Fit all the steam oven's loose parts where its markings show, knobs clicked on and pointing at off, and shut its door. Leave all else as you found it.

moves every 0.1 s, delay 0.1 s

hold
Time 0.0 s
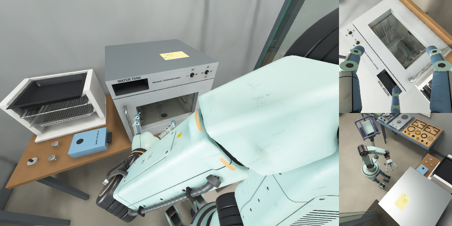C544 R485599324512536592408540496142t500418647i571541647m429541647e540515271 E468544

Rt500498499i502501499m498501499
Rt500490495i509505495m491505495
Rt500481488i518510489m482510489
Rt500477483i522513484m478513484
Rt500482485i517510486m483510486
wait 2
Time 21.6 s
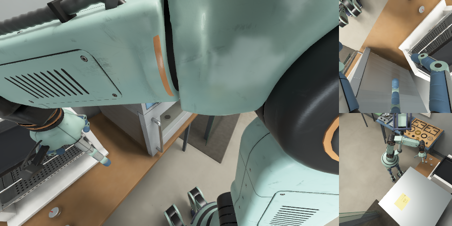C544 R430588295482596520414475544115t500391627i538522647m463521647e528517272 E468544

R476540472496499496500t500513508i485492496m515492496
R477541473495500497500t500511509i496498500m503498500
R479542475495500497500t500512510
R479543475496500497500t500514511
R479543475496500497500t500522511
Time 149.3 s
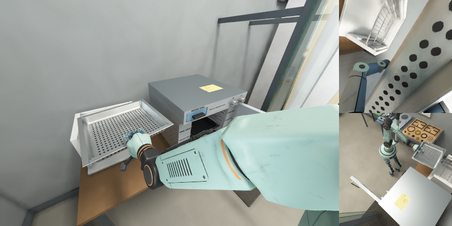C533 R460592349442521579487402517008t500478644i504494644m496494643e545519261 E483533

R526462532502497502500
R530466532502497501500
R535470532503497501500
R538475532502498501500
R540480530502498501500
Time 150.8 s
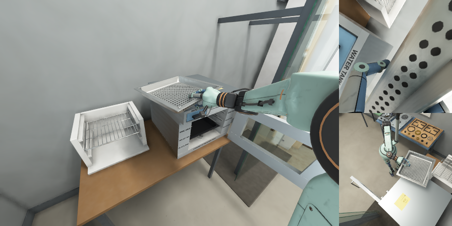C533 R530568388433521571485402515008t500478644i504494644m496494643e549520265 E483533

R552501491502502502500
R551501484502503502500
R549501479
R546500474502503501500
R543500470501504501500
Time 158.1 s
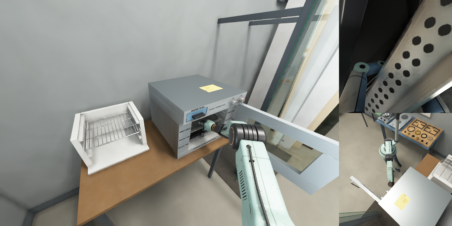C533 R564658450454532583484405528006t500479644i504496644m496496644e572584333 E483533

R500503499496500498500t500489501i518514501m481515502
R501499498497500498500t500481502i532522502m469522503
R502494496t500477503i530521504m470521505
R504493493t500486502i520515502m480515502
R507496488t500496500i508507500
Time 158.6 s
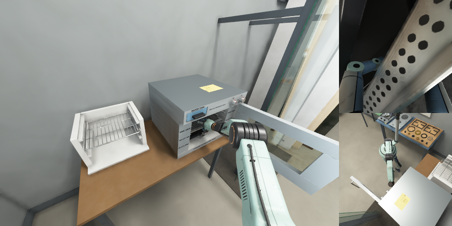C533 R564657449454537581482407532049t500463646i527513646m473513646e571581332 E483533

R510498483t500501500
R512498480m499501500
R512496479
R510495480
R510493482
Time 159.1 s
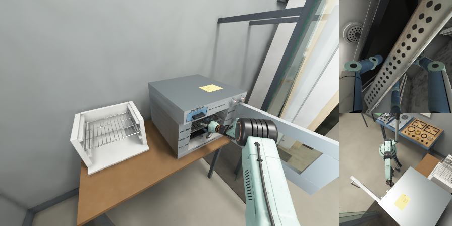C533 R569655440455537581482407532065t500459646i535520646m465520646e574574328 E483533

R512493480
R513495477
R516497472
R517498468
R519497466499499500500
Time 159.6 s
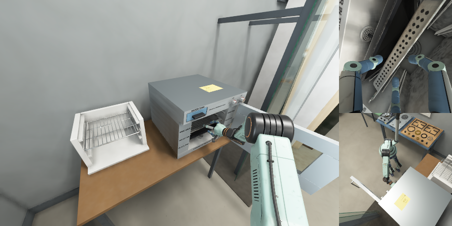C533 R576652427455537581482407532065t500459646i535520646m465520646e577565323 E483533

R520498466
R516499471
R513499477
R507500487
R502500496
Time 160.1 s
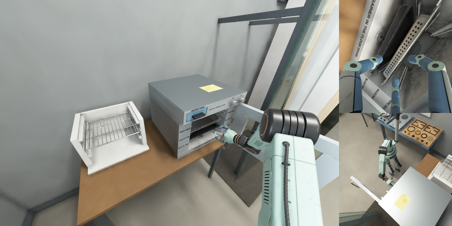C533 R586651411454537581482407533065t500459646i535520646m465520646e583559316 E483533

hold
hold
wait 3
R501501500
hold
hold
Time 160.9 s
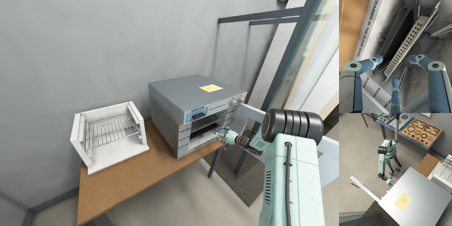C533 R586651410454538580481407533065t500459646i535520646m465520646e583559316 E483533

hold
R489500494501500501500t500497500i503502500m497502500
R476500488502501501500
R464500482503501501500
R456500477503501502500
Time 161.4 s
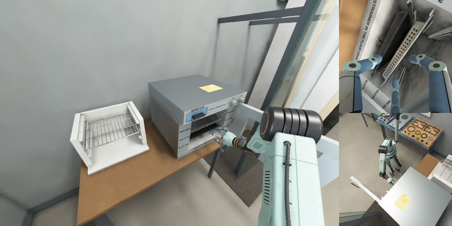C533 R580651406455535582483407531070t500457646i537522646m463522646e581557316 E483533

R452499475503501502500
R452498475503500502500
R450498475502500502500
R451498475502500502500
R450498475502500502500
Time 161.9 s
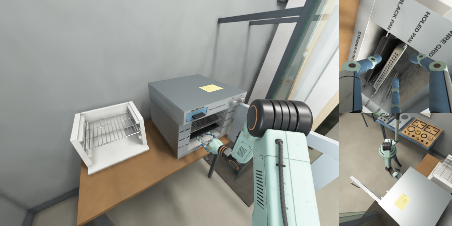C533 R553650392455530584486405526071t500457646i538522646m462522646e568550314 E483533

R451498476502500502500
R451497476502500502500
R450498476502500501500
R450498478503499501500
R450498479503499501500
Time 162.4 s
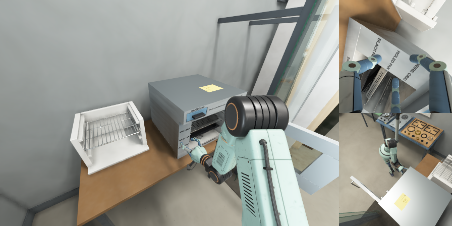C533 R526648379455525586489403523071t500457646i538522646m462522646e551546313 E483533

R449499481503499502500
R447500482503499502500
R448501484503499501500
R447501486504499501500
R447501487504499502500
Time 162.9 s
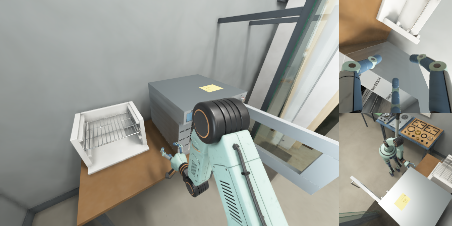C533 R497648369454519587491402517071t500457646i538522646m462522646e531548311 E483533

R447502488504498502500
R447502489504498503500
R446503489504499503500
R447503489504499502500
R446503488504499503500
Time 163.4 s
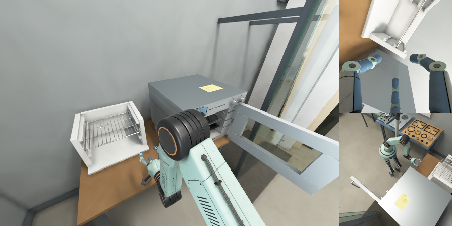C533 R468649362451510587495401509071t500457646i538522646m462522646e509555307 E483533

R447503489503499503500
R447503489503499502500
R449503490503500502500
R454502491503500502500
R463502493503500501500
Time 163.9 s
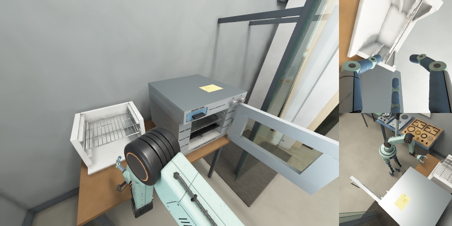C533 R437650356451502587500400502071t500457646i538522646m462522646e489565297 E483533

R474501496
R487500498
R496500500
hold
R500500500
R500500501t500505500i496497500m504498500
